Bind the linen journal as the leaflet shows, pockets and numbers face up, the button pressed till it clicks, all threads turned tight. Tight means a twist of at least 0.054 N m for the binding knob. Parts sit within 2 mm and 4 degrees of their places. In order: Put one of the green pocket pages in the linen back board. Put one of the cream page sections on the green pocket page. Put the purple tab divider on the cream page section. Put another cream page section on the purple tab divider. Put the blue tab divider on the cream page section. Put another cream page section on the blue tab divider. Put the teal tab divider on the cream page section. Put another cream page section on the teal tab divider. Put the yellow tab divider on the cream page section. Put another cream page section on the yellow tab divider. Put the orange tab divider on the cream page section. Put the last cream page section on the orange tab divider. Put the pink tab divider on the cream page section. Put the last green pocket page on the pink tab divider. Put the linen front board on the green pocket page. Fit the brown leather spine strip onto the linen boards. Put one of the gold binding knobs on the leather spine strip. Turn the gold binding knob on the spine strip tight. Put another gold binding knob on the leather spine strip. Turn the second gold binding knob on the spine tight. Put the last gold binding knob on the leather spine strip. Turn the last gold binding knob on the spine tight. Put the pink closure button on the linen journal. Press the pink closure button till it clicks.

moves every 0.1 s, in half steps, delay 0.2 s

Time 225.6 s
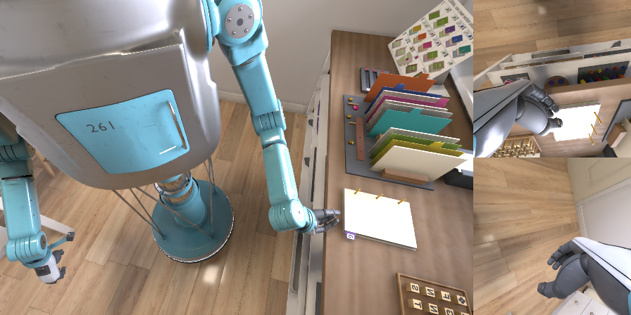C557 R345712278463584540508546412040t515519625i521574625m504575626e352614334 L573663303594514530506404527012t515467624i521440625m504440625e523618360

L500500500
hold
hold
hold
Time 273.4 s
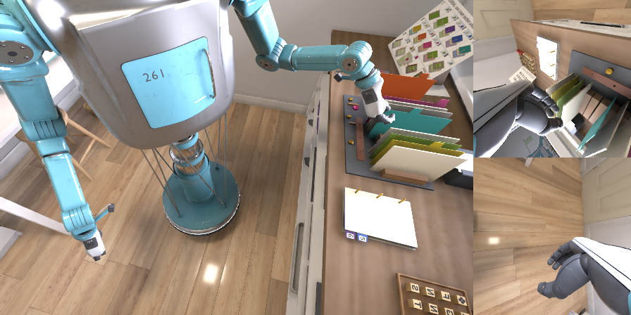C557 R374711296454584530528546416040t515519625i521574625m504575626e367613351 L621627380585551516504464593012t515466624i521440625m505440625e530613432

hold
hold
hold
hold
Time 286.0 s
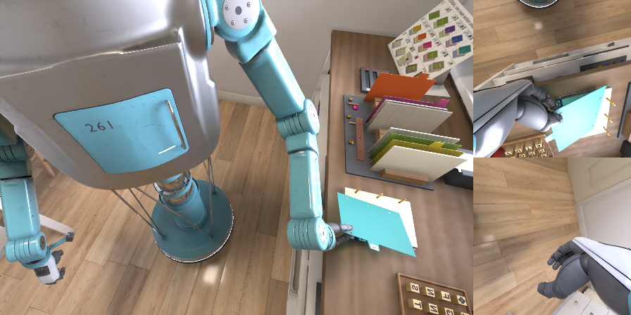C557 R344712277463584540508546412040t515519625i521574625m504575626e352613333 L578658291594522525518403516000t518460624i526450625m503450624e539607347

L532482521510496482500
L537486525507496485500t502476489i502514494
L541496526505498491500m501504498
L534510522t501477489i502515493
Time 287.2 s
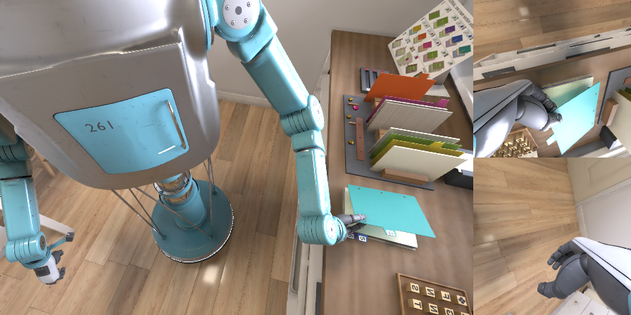C557 R344712277463584540508546412040t515519625i521574625m504575626e352613334 L590658298596507529505401509000t518459624i520448625m504450624e542606349

L499504502507504498500
L499508502
L500510500503502500500t499477489m500506497
L498514499
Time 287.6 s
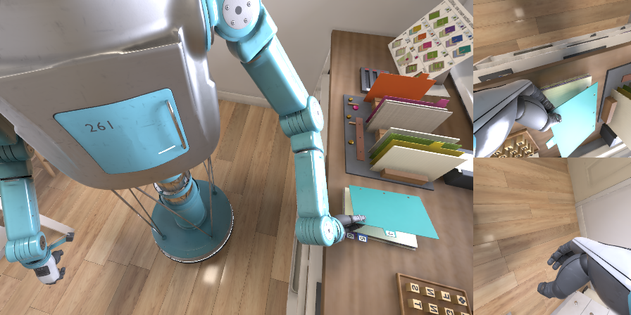C557 R344712277463584540508546412040t515519625i521574625m504575626e352613333 L589659298596505526504400504000t517459623i517448625m505450624e541606349

L498514499500502500500
L500512500496502502500
L500510503493500502500
L502506504487500503500
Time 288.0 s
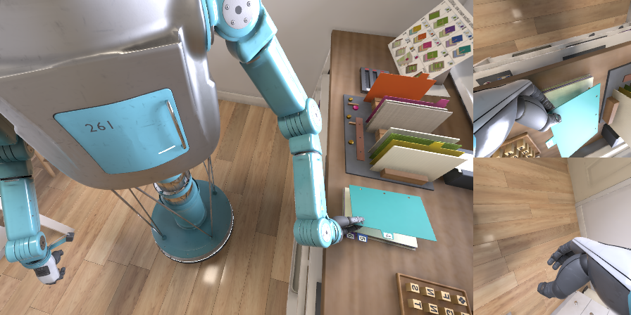C557 R344712277463584540508546412040t515519625i521574625m504575626e352613333 L589661298597505525504400503000t516459623i517448625m504450624e541607348

L502504504486500504500t499477489
L502502504489500507500
L502500504491500508500
hold
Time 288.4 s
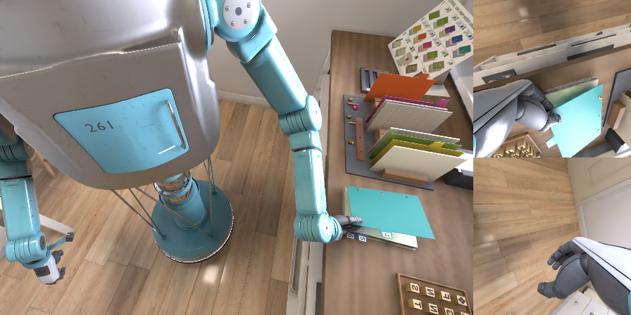C557 R344712277463584540508546412040t515519625i521574625m504575626e352613333 L590663299597509525506401511000t516459623i517448625m504449624e541607351

L502500501499500502500
Lt498478490i503516493
hold
hold
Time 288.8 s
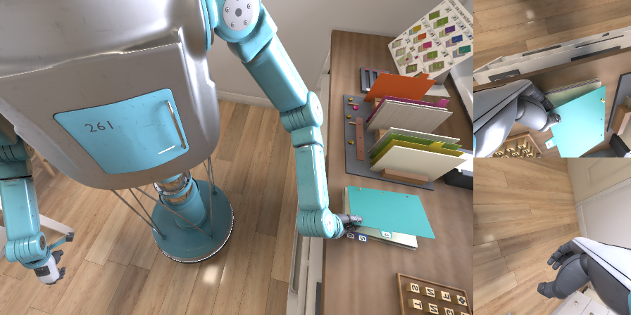C557 R344712277463584540508546412040t515519625i521574625m504575626e352613334 L590663299596513524510402515000t515458623i517448625m504449624e542606353

L500492500503500497500
L501484498507500495500
L501482498509500495500
L500480497509500495500t498478489i503517492
L500474497507500495500
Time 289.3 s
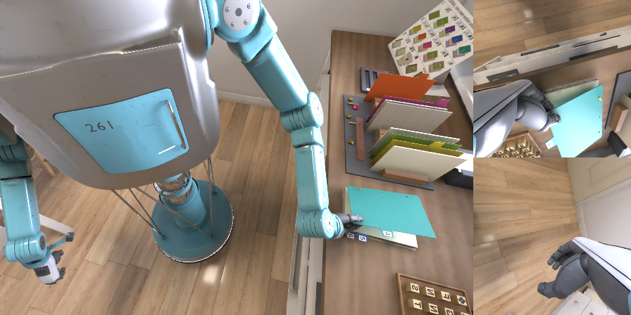C557 R344712277463584540508546412040t515519625i521574625m504575626e352613333 L590662299596511525508401512000t515458623i517447625m504449624e543606352

L500468497505500497500
L500464500t497478490i501516493
L500466500
L502478501
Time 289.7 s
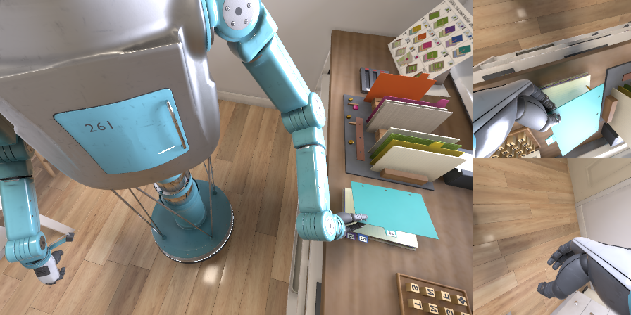C557 R344712277463584540508546412040t515519625i521574625m504575626e352613333 L590656299597507525505400507000t515459623i520448625m504449624e543605351

Li503517492
hold
hold
L476500491497500503500
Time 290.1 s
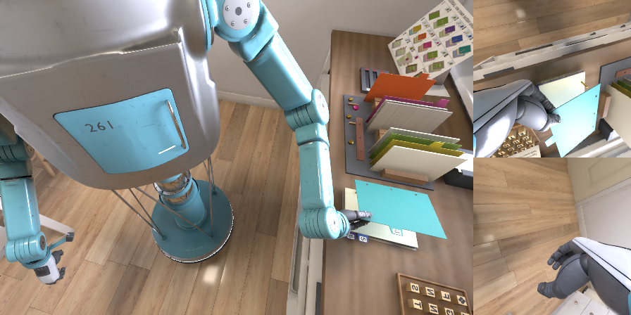C557 R344712277463584540508546412040t515519625i521574625m504575626e352613333 L590651299597507525505400506000t515459624i518448625m504449624e545604352

L456500482495498506500t497477489i501516493m501506497
L444506477494498508500
L448514478493500505500t496477489i499513494
L467530486496500505500t498476489i495503499m500510495
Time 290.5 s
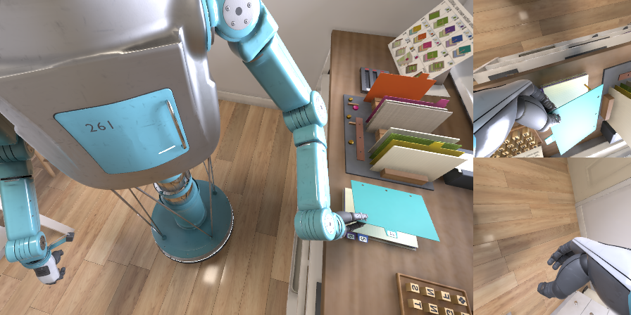C557 R344712277463584540508546412040t515519625i521574625m504575626e352613334 L584651296596510525508401509000t514459624i524450625m504448625e542606351

L488540496t501476489m500512494
L498528499t503477490i498507497
Lt503478490i498511494
L500502500
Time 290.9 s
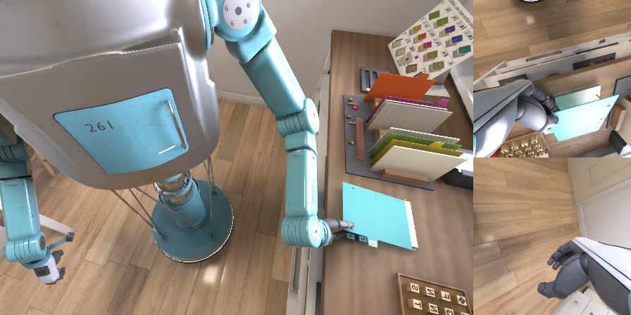C557 R344712277463584540508546412040t515519625i521574625m504575626e352613334 L578658294596513525511401511000t510458623i522448625m503446626e539608348

hold
L502500501498500499500t504478490i499512495
L505494504491500498500
L509488505484500497500
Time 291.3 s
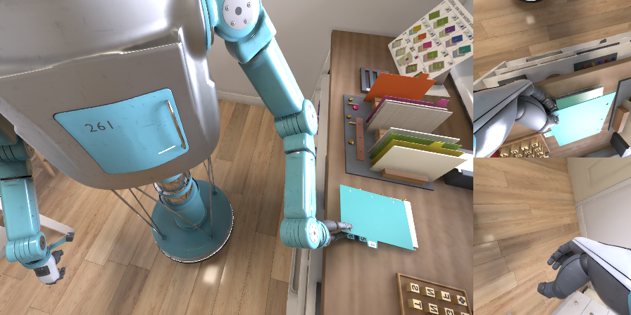C557 R344712277463584540508546412040t515519625i521574625m504575626e352613334 L578659294596514525511401511000t510458623i521449624m503446626e539608348

L511484506478500495500
L515482507477500494500t505478490
L520482511477502494500
L525484513479502494500
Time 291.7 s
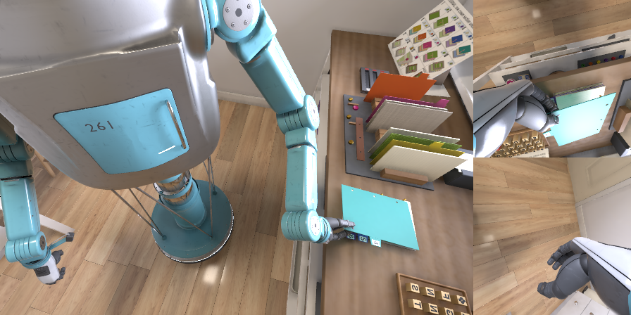C557 R344712277463584540508546412040t515519625i521574625m504575626e352613334 L579656295596514524509403522000t511458623i521449625m503446626e541607353

L537492518488500496500
L545502521496500499500t506478490
L533518517
L514528509
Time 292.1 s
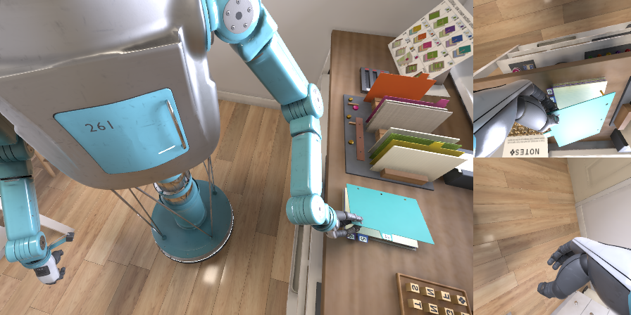C557 R344712277463584540508546412040t515519625i521574625m504575626e352613334 L585653297597513521505407535000t511458623i521449625m503446626e544605361

L500522503
hold
Lt507477490
L500500500
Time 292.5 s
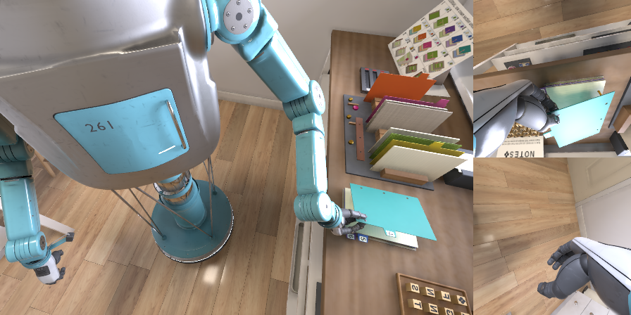C557 R344712277463584540508546412040t515519625i521574625m504575626e352613333 L589658300597514521505407536000t512459623i521449625m503447626e545604362

hold
L500504500503500500500
L500508500504500498500
L500512500504500498500
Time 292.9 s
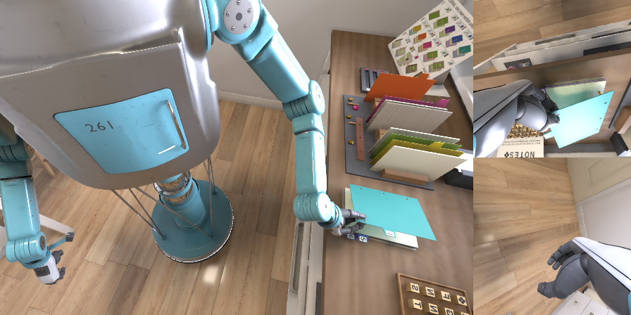C557 R344712277463584540508546412040t515519625i521574625m504575626e352613333 L589658300597514521506407535000t512459623i521449625m503447625e545605362

L501514498504500498500
L500514497
L497512497t508477489
L497510500497500500500
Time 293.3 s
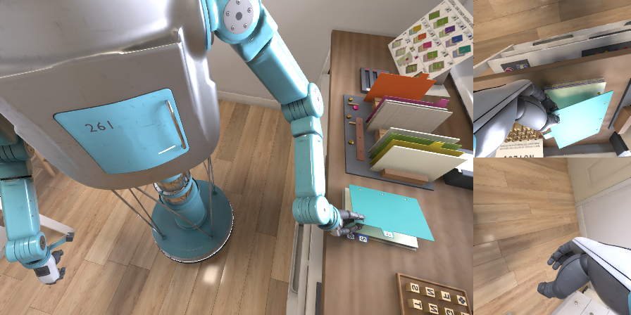C557 R344712277463584540508546412040t515519625i521574625m504575626e352613333 L589660300597512522504406533000t512459623i521449625m503447625e544605360

L499508502493500502500
L500506503490500502500
L503504503489500504500
L503504505489500504500
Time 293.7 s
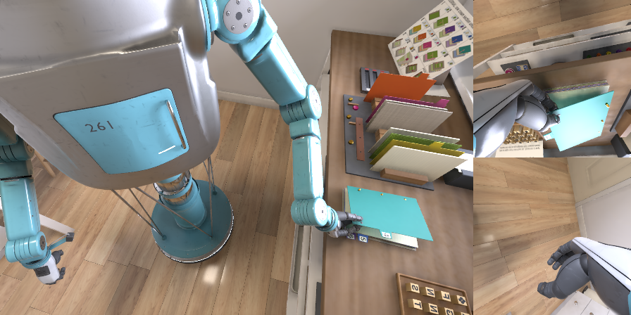C557 R344712277463584540508546412040t515519625i521574625m504575626e352613334 L589663300597513521505406534000t513459623i521449625m503447625e543606360

L502502504490500502500
L500500503494500501500
hold
hold
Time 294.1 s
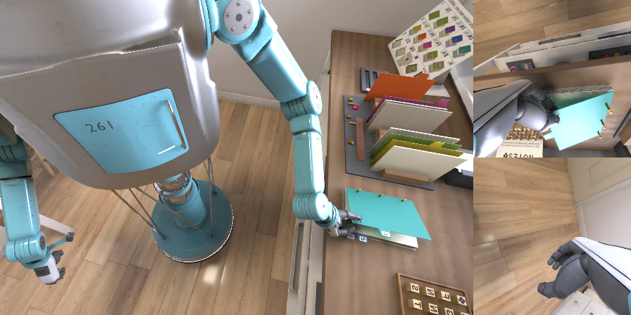C557 R344712277463584540508546412040t515519625i521574625m504575626e352613334 L589663300596517520507409542000t513459623i521449625m503447625e544605363

Lt507482493i499509496m502509496
Lt502494498i500503499m501503499
Lt500501500i500499500m499500500
Lt500501500i500499500m499499500
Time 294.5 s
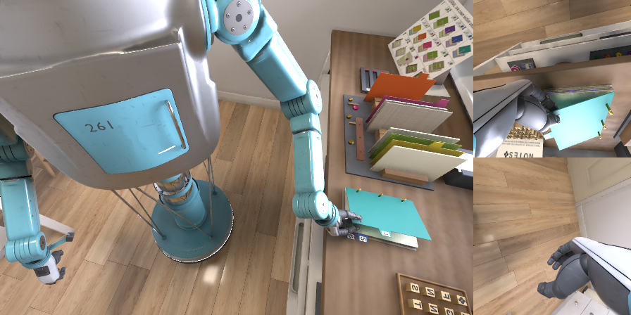C557 R344712277463584540508546412040t515519625i521574625m504575626e352613333 L589663300596517520507410542000t513459623i522449625m504447626e544605364

Lt500501500i500498500m499498500
Lt501501500i500497500m500497500
Lt501505500i500494500m500493499
Lt502505500i500494500m501494499
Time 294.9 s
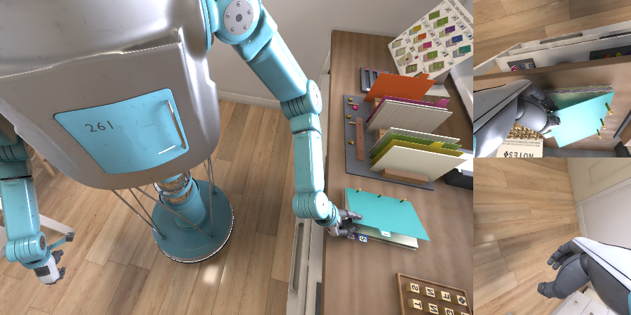C557 R344712277463584540508546412040t515519625i521574625m504575626e352613333 L589663301596517520507410542001t512462624i522446625m502444626e544605364

Lm501497499
Lm501500500
Lt501501500i499499500
hold
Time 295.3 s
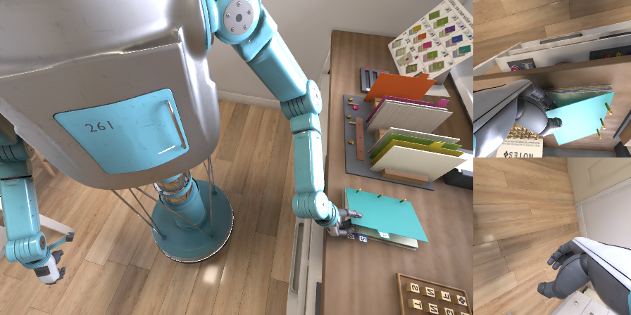C557 R344712277463584540508546412040t515519625i521574625m504575626e352613333 L589663301596517520507410542012t514466624i522440625m503439625e544605364

Lt501500501
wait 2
L495500478
L487500456
L477496445
L472488446496502502500
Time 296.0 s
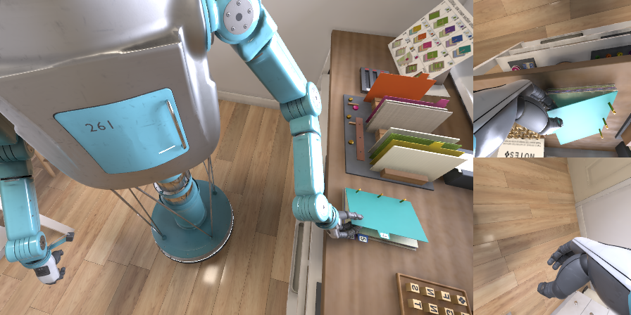C557 R344712277463584540508546412040t515519625i521574625m504575626e352613334 L588663296596517520507410542012t515466625i521440625m504439625e542607360

L465474454488504508500
L459464461479508514500
L460460470473510517500
L463462472471512520500
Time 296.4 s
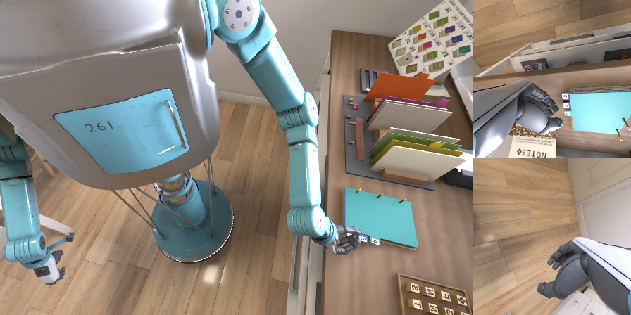C557 R344712277463584540508546412040t515519625i521574625m504575626e352613333 L581659285596524515513414550012t515466625i521440625m504439625e541608356

L462462471471512520500
L462464471469512519500
L462466471468512520500
L464466471469512522500
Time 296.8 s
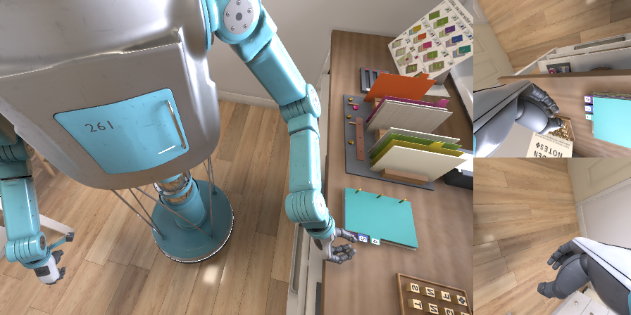C557 R344712277463584540508546412040t515519625i521574625m504575626e352613334 L572651278592540500530431565012t515466625i521440625m504439625e543606362

L464468471471512520500
L464468471469512519500
L463468470469512519500
L463468470469512522500
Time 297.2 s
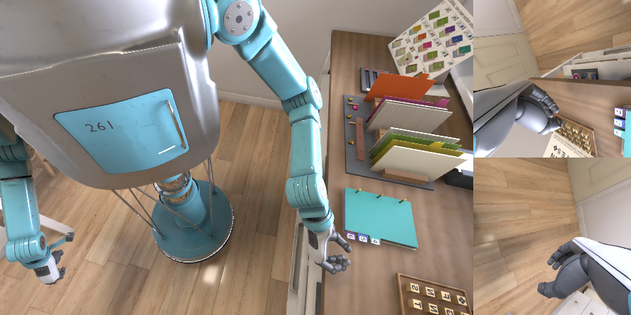C557 R344712277463584540508546412040t515519625i521574625m504575626e352613333 L564644271584551481545453576012t515466625i521440625m504439625e544605367

L463468470469512522500
L463470470469512519500
L463470470469512519500
L463472470468512520500
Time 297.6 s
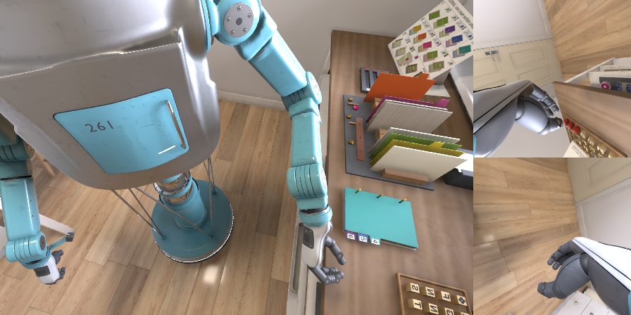C557 R344712277463584540508546412040t515519625i521574625m504575626e352613333 L555638264573556462557479579012t515466625i521440625m504439625e544604371

L466472469468512520500
L464474471471512520500
L471478476476510517500
L478484482483508512500
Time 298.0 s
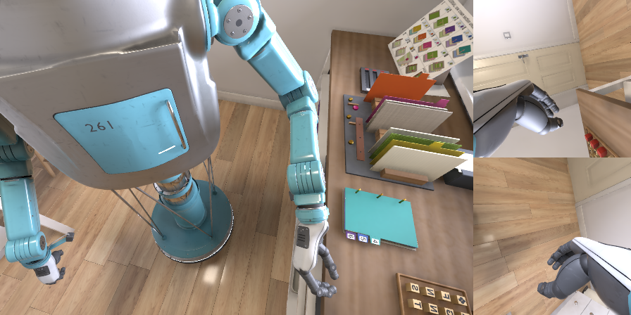C557 R344712277463584540508546412040t515519625i521574625m504575626e352613333 L548632257562556445565503576012t515466625i521440625m504439625e543605372

L490492490489504507500
L498498496496502502500
L500500500
hold
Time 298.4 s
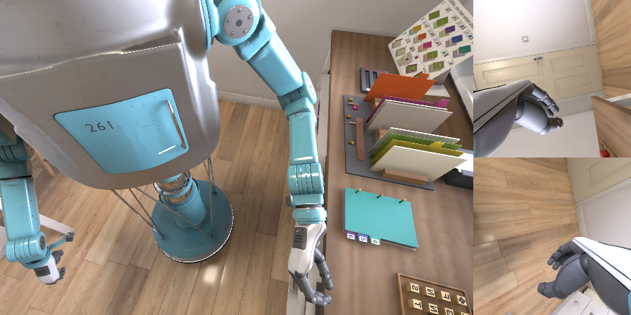C557 R344712277463584540508546412040t515519625i521574625m504575626e352613333 L544629254555554436567517572012t515466625i521440625m504439625e542606372

B500501500
B498505502
B494511505
B490520508
B486528511
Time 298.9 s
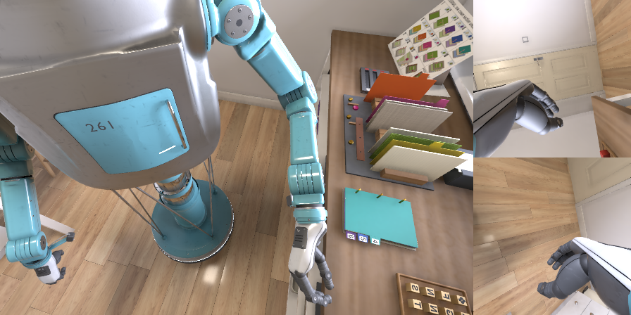C557 R345712277463584540508546412040t515519625i521574625m504575626e352613334 L544629254555554436567516572012t515466625i521440625m504439625e543605373

B482536514
B479542517
B476547519
B474551521
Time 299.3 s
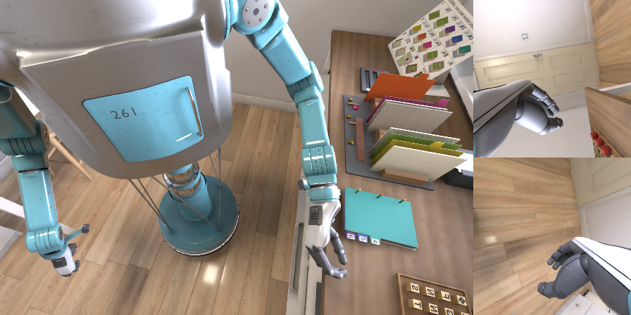C557 R357712284462584539511546412040t515519625i521574625m504575626e362613341 L556629268557554438565516574012t515466625i521440625m504439625e551605387

B472555522
B470558523
B469559524
B470559525
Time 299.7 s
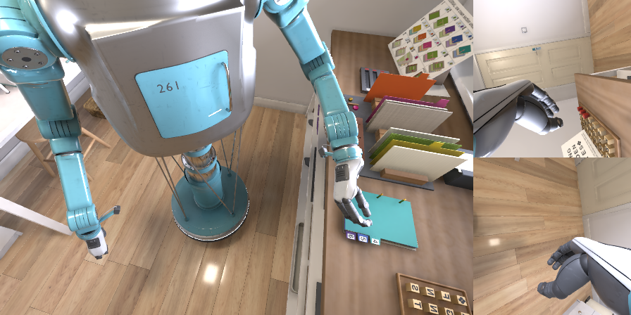C557 R381712301459584536517546413040t515519625i521574625m504575626e385613360 L582629299562554442559516579012t515466625i521440625m504439625e569605421

B471558524
B471556523
B473553521
B475549520
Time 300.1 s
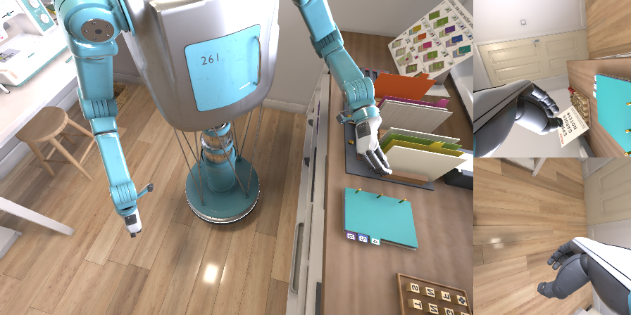C557 R405712319456584533524546415040t515519625i521574625m504575626e404613378 L605629333566554447553516583012t515466625i521440625m504439625e583605453

B478543518
B481537515
B485531512
B489524509
